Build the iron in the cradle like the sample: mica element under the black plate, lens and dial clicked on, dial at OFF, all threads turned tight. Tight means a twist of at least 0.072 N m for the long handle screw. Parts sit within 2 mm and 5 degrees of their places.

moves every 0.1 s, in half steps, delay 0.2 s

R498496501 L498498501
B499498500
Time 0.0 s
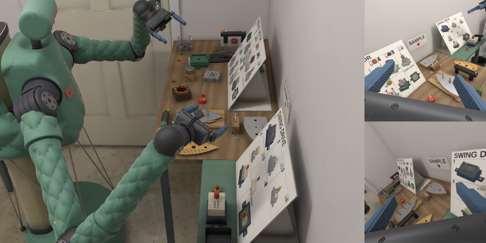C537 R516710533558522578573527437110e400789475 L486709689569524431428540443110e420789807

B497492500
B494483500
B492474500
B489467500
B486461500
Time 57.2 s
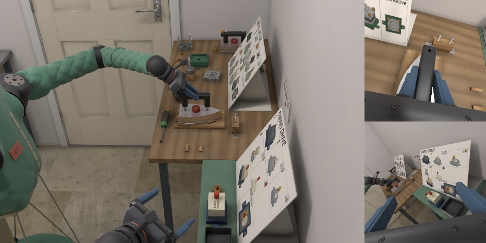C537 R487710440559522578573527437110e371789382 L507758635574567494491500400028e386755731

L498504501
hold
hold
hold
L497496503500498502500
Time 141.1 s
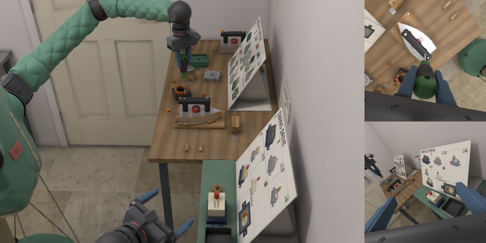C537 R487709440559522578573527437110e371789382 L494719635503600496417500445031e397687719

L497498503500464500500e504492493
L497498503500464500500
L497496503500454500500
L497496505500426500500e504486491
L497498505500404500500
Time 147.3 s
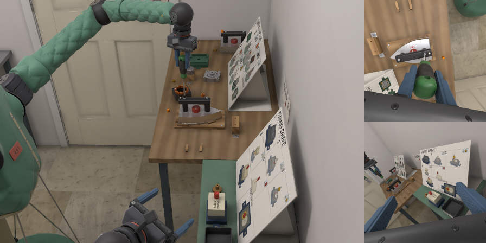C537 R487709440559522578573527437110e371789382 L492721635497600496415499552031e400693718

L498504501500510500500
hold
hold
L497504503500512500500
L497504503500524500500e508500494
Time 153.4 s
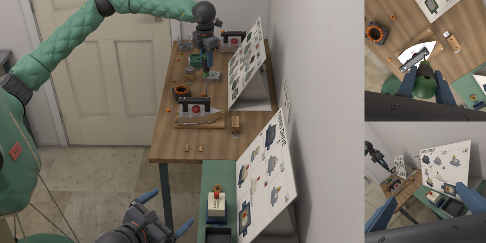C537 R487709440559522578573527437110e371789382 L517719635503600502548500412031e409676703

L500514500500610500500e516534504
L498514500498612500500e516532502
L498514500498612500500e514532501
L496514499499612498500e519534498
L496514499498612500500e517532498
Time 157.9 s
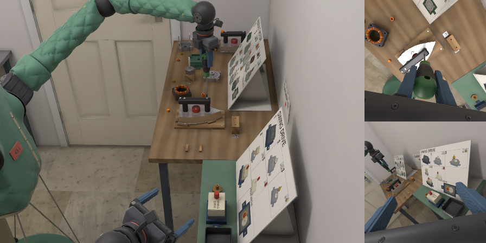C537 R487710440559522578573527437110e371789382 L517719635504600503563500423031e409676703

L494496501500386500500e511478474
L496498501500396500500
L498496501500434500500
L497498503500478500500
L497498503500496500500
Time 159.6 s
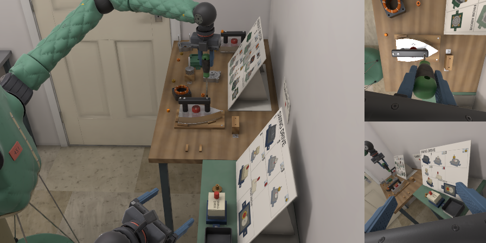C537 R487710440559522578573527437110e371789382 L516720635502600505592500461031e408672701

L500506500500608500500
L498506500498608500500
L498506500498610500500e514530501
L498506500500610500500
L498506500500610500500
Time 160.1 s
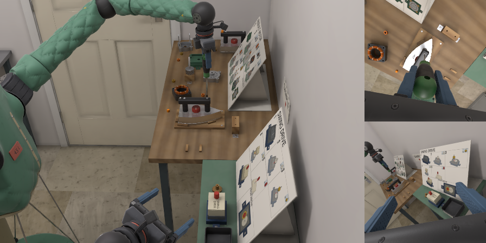C537 R487710440559522578573527437110e371789382 L517720635505600501514500401031e409679705

L496506501500608500500e517528498
L496506501500608500500
L496506501500610500500
L495506503500608500500e518524492
L495506503500608500500
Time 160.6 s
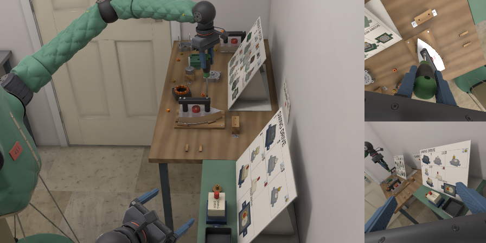C537 R487709440559522578573527437110e371789382 L517720634503600496422500437031e411685706

L495506503500610498500
L495506503500608500500e519520488
L497506503500598500500
L497506503500568498500
L497506503500548498500
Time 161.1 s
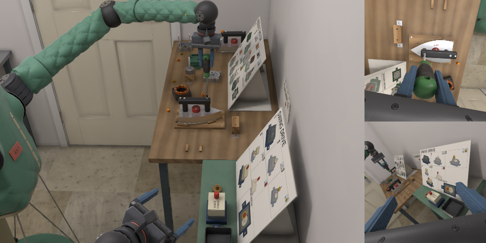C537 R487709440559522578573527437110e371789382 L516720634498600495406500534031e413690705

L497506503500538498500
L497506503500536498500
L497506503500536498500e510508492
L497506503500536498500
L499506504500536498500
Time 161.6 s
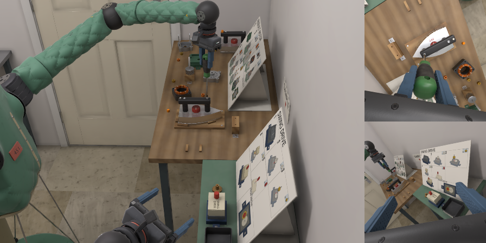C537 R487709440559522578573527437110e371789382 L516720634495600496433500574031e415692705

L499506504500538500500
L499506504500538498500
L498506501500536498500e511504490
L497506503500536498500
L497506503500536498500
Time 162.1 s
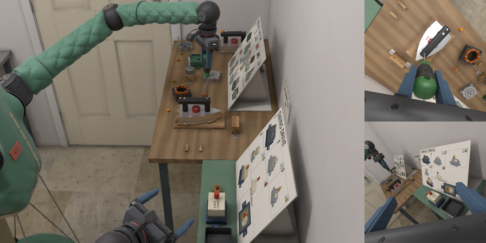C537 R487710440559522578573527437110e371789382 L516720634494600498462500593031e416693704

L499500504500524498500
L500492502500508498500
L498490501500488498500
L498490500500472498500
L498492501500464498500
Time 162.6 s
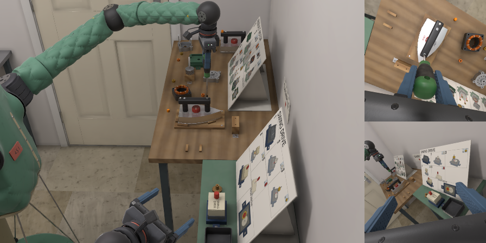C537 R487710440559522578573527437110e371789382 L516720634494600499485500599031e416693704

L498494501500464498500
L498496501500464500500e506496491
L498498500500462500500
L498498500500442500500
L500498502500414500500e501494494
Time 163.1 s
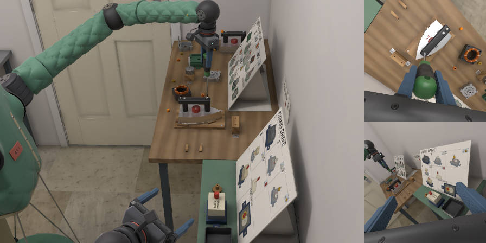C537 R487709440559522578573527437110e371789382 L516719634495600498455500589031e415692704

L500496502500398500500
L500496502500394500500
L500496502499394498500e501490496
L500498502499394498500
L499498504500392500500e502486492
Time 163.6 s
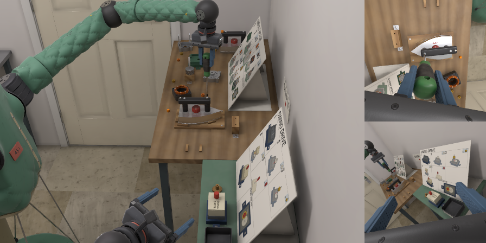C537 R487709440559522578573527437110e371789382 L516719634498600495405499530031e413689705

L501496504500392500500
L499496504500392500500e500480490
L499498504500390500500
L499496504500392500500
L497498505500394500500e504480484
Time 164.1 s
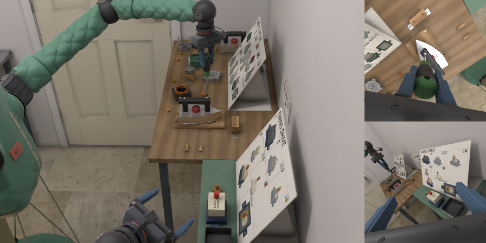C537 R487710440559522578573527437110e371789382 L517719634503600496424500435031e410684706

L497496505500396498500
L497496505500394498500
L497496503500392500500e509480480
L497498503500392500500
L495496503500394500500
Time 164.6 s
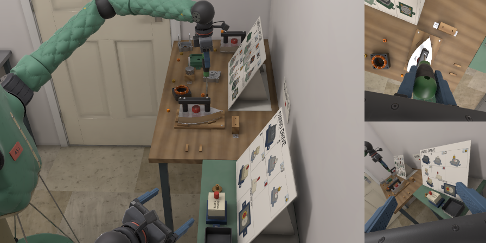C537 R487709440559522578573527437110e371789382 L517719635506600501515500401031e408678705

L495498503500390500500e510478476
L495496503500388500500
L493496502500386500500
L494498501500390500500e511480474
L497496503500432500500
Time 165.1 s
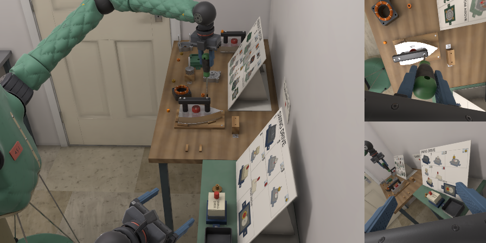C537 R487709440559522578573527437110e371789382 L517719635502600505593500462031e408671701

L498496501500474500500
hold
hold
L497496503
hold
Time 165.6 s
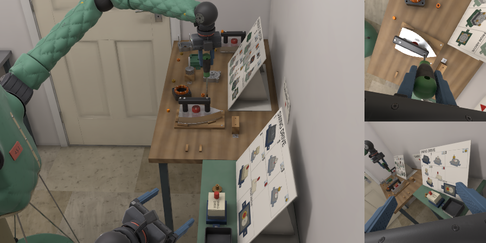C537 R487710440559522578573527437110e371789382 L516719635499600506599500515031e408668699

hold
L497496503498498500500
hold
L497496503500500500500
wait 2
L498500501
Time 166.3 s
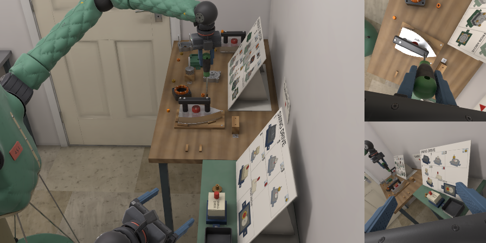C537 R487709440559522578573527437110e371789382 L516719635499600505599500515031e408668699

L498502501
L498508501
L498510501500508500500
L500506502500548500500
L500506502498590500500e514526503
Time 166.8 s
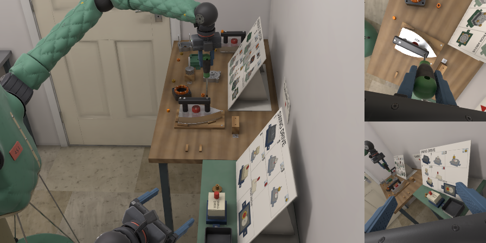C537 R487709440559522578573527437110e371789382 L516720635499600506599500514031e408668699

L501506504498608500500
L501506502498612500500
L500506502500612500500e513532507
L500506500500612500500
L500506500500608500500
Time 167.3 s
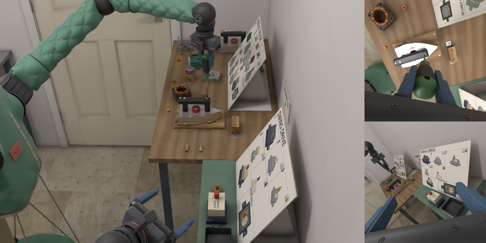C537 R487709440559522578573527437110e371789382 L517720635504600504575500433031e408674702

L500506502500610500500e514530503
L498506501500610500500
L498506501500608500500
L498506501500610500500e517528498
L498506501500610500500
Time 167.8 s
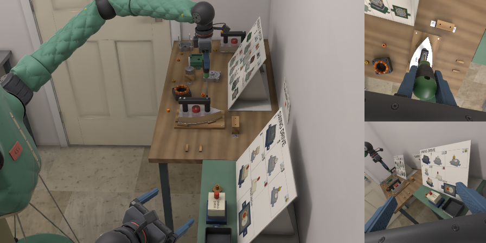C537 R487710440559522578573527437110e371789382 L517720634506600499483500402031e409680705

L496506501500610500500
L496506501500608500500e520526493
L496506501500610500500
L495506503500608500500
L495506503500608500500e522522487
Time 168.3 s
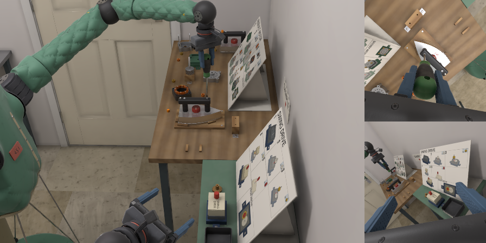C537 R487709440559522578573527437110e371789382 L517720634502600494407499464031e411686706

L495508503500606500500
L495508503500596498500
L497508503500570498500e517512488
L499508504500546500500
L497508503500538500500
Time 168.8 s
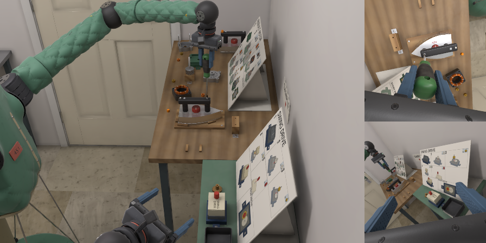C537 R487710440559522578573527437110e371789382 L516720634497600495416500555031e414691705

L497508503500536498500
L497508503500538498500
L497508503500544498500
L497508503500568498500e515512489
L499506504500588500500e515510487
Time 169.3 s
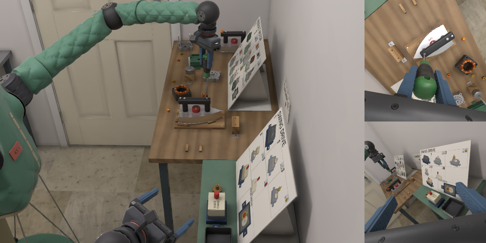C537 R487709440559522578573527437110e371789382 L516720634495600496442500581031e415692705

L499498504500562500500
L500492502500516498500
L498490501500458498500
L498490501501416496500
L498492501500396498500e499488496
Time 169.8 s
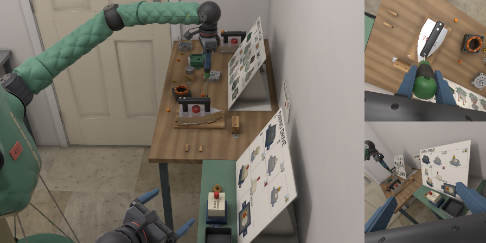C537 R487710440559522578573527437110e371789382 L516720634493600499478500598031e416693704

L498496500500392500500e499486494
L500496500500392500500
L500498502500394500500
L500498502500392500500e499488496
L500498502500392500500
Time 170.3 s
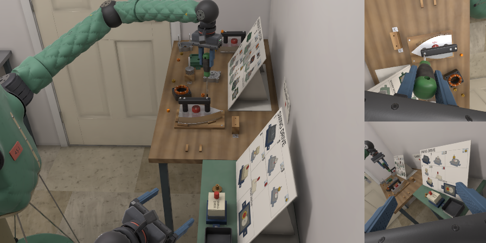C537 R487709440559522578573527437110e371789382 L516719634498600495407500537031e414690705

L499496504500394498500
L501496506500394498500e500484492
L499496506500394500500
L499496504498392500500
L497498503500392500500e503480486
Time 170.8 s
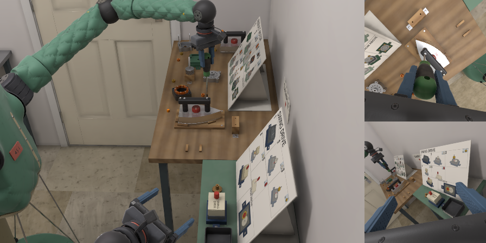C537 R487709440559522578573527437110e371789382 L517719634503600496420500440031e411685706

L497498503500394500500
L497496503500392498500
L497498505500390500500e507478481
L497496505500392500500
L497496503500394500500
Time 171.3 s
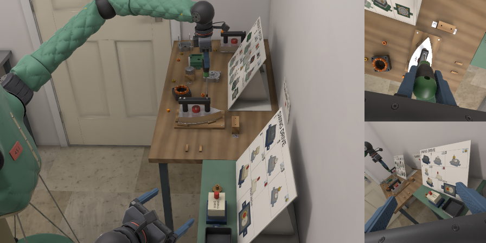C537 R487710440559522578573527437110e371789382 L517719635506600500510500400031e408680705

L495496503500394500500e511478474
L495498503500390500500
L495496503500386500500
L496496501500388500500e513478472
L496496501500398500500
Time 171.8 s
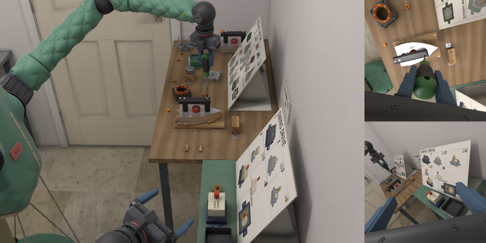C537 R487710440559522578573527437110e371789382 L516719635503600505590500457031e408672701

L496496501500440500500
L495498503500480500500
L497498503
hold
hold
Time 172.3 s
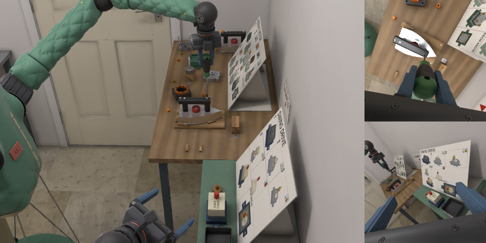C537 R487710440559522578573527437110e371789382 L516719635499600506599500515031e407668699

L498496501
L498496500
hold
L498498501
hold
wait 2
